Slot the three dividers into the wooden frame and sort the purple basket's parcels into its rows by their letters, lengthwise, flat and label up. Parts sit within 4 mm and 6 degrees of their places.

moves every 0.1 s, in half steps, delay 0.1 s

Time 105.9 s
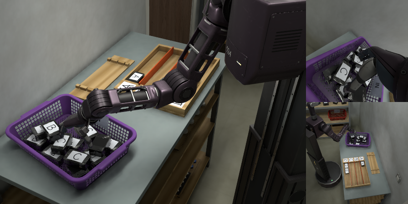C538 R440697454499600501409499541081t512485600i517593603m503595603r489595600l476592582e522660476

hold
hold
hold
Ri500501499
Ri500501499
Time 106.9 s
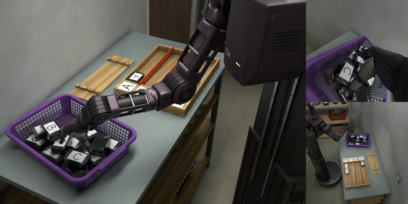C538 R439703453499600501409499541081t512485600i517591603m503595603r489595600l476592582e522660475

R502526496i501504498
R502508496500500502500
hold
hold
hold
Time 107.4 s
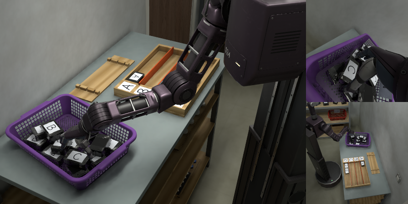C538 R439707452498600501409498541081t512485600i518591603m503595603r489595600l476592582e522660475

hold
hold
R502500500
R504500500
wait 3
R500516498
R498534498
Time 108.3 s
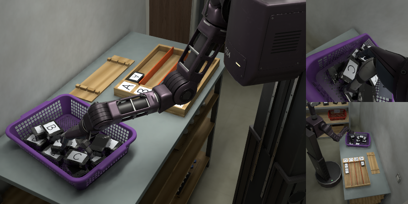C538 R440708453498600501409498541081t512485600i518592603m503595603r489595600l476592582e523660475

R498544498i500503498
R500540498i500503498e487496505
R502524498i500503498
R502510500
hold
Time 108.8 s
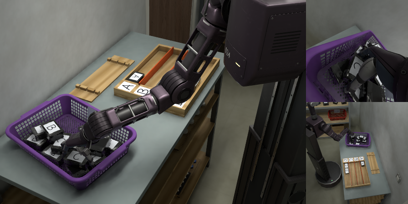C538 R439716452498600501409498541081t512485600i518591603m503595603r489595600l476592582e521659475

hold
hold
Rt500504502i500493502m500494502r500494502l500495504
hold
Rt500504502r500494502
Rt500503502i500499500m500496501r500496501l500497502
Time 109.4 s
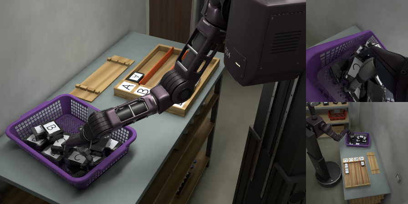C538 R439716452498600501409498541081t512487602i517584606m503590604r489591601l476589585e521659475

Rt500498499i500504498m500494500r500494500
Rl500498501
Rm500495500r500495500l500497502
Rm500494500r500495500
Rm500494500r500494500l500501500
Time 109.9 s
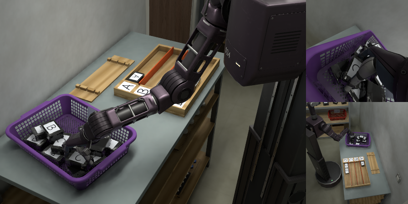C538 R439716453498600501409498541081t512485601i517583606m503583605r489583602l476585587e521659475

Rm500495500r500495500l500498501
Rt500510504i500502499m500500501r500499500l500495502
Rt500517506i500499500m500499500r500499500
Rt500522506i500496501m500497500r500498500l500498501
Rt499520505i500496501m500494500
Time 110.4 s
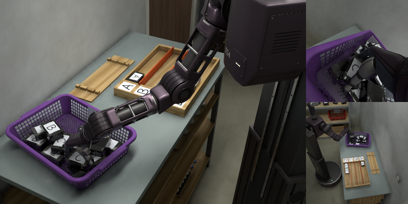C538 R439716452498600501409498541081t513488602i517583606m503581605r489581602l477577591e521659475

R500490500t499518504i500495501r501495501
R500472500t498517504m501493500
R505444507500502500500
R516414520500506500500t498517504i500496501r500496500
R531408546502512502500
